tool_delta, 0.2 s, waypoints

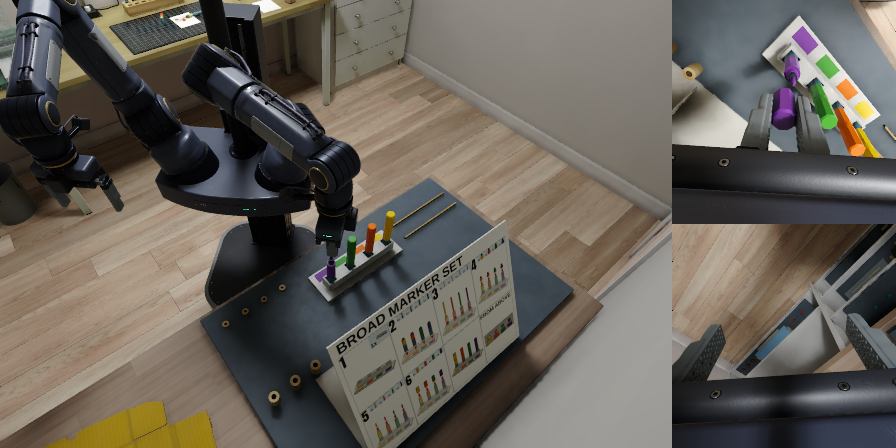R -518 649 564, 0 100 0, 100 0 -9, 110. L 4 681 479, 0 100 -1, 19 1 98, 20. Base. Camera 1726, 1 78 62, 100 -2 0

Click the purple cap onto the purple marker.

R500500500500500500500 L506509505499500500480 B500500500
